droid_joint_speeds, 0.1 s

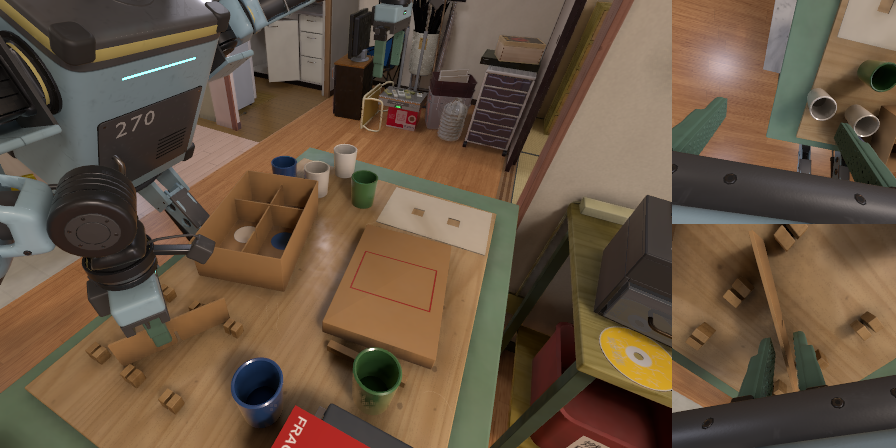R joints 136 66 -114 119 -89 78 -7, 440 -330 57, 0 0 -100, 85 -53 0, 20. L joints 155 54 -107 94 110 -100 39, 507 339 267, 0 0 -100, 0 -100 0, 110. Torso joints 365. Base. Camera 763 -464 477, -32 70 -64, 90 44 4

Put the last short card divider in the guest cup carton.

[-0.02, -0.03, -0.01, -0.01, -0.01, -0.01, 0.01, 1.00, 0.00, 0.00, 0.00, 0.00, 0.00, 0.00, 0.00, 0.00, 0.000, 0.000, 0.000, 0.00]
